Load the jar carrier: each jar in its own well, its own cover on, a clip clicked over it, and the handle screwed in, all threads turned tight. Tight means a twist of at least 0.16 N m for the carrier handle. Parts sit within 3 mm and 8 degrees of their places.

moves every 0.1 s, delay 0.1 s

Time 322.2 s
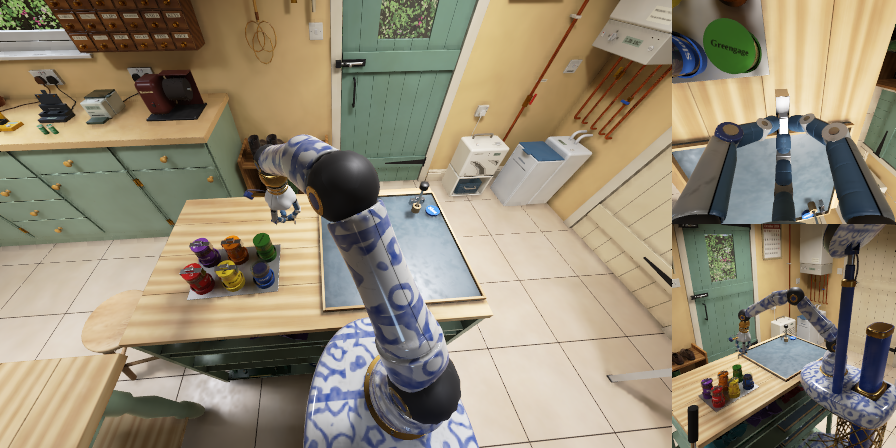C550 R459647380496599515546488588011t500486646i512506646m488506646e505552310 E496550

R461497472499495501500
R470503479i493494496m507496497
R480507487500499500500t500507497i493495496
R491506493
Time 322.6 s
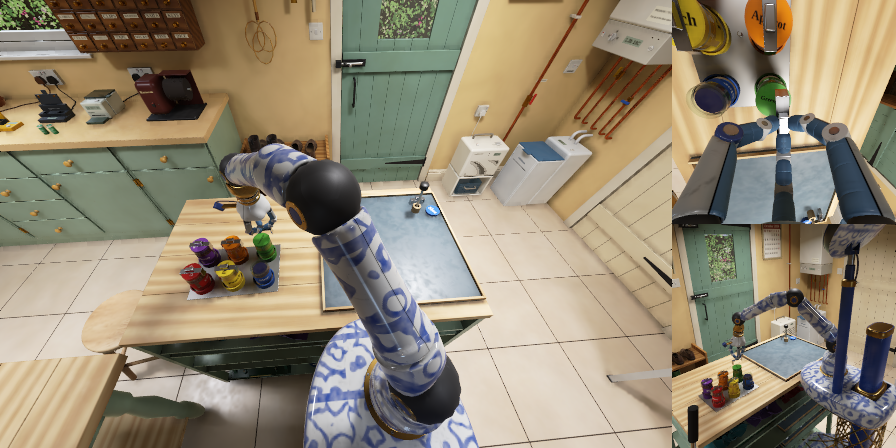C550 R443645369495599514541489591011t500486646i512506646m489506646e499553305 E496550

Rt500506497
Ri494495496m506497496
Ri494495497m505497497
R501500501499500500500
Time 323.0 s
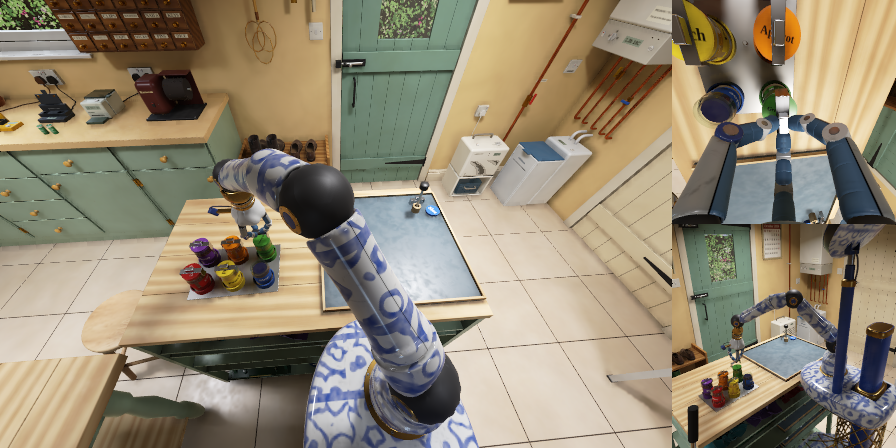C550 R441647367495599515541488591011t500486646i512506646m489506646e497554305 E496550

R503503502497500500500i493495496m506496497
R505506503495501499500t500507496i492494495m507496496
R504509502496501499500
R501513501
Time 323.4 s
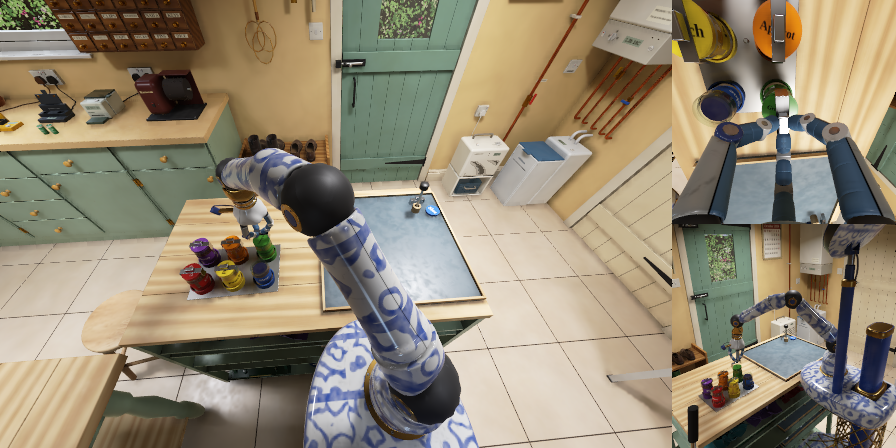C550 R442648367496599511541492591011t500486646i512506646m489506646e497555307 E496550

R501513500t500509496i490493494m509495495
R501512500t500510495i488492493m511494494
R500511500
R500510500t500510495
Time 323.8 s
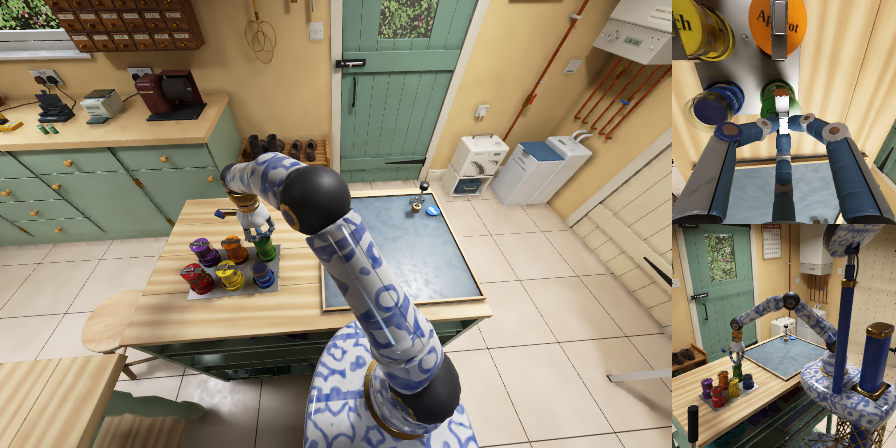C550 R442654367496599509541493591011t500486646i512506646m489506645e496557308 E496550

R500509500
R500509500
R500513500t500512494i486491491m512493493
R500514500t500513494i483491490m515492491
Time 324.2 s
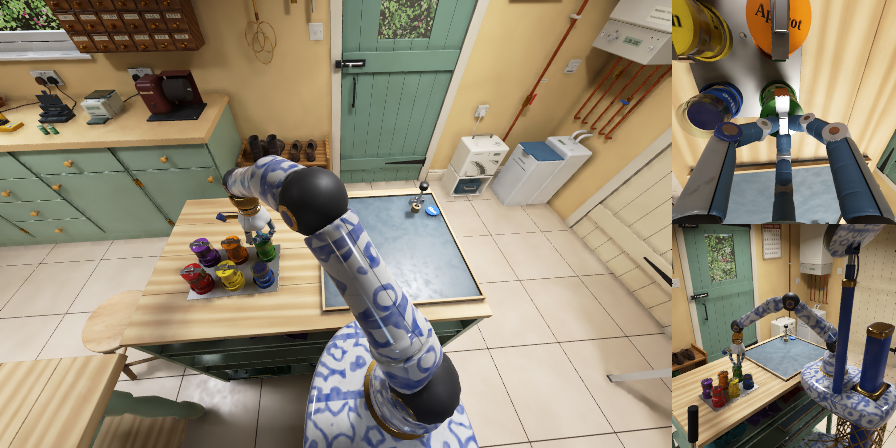C550 R442656368496599510541493591010t500486645i512506645m490505644e495558310 E496550

R500509500t500514493i481490488m516491490
R499504501
R499500501
R500496500
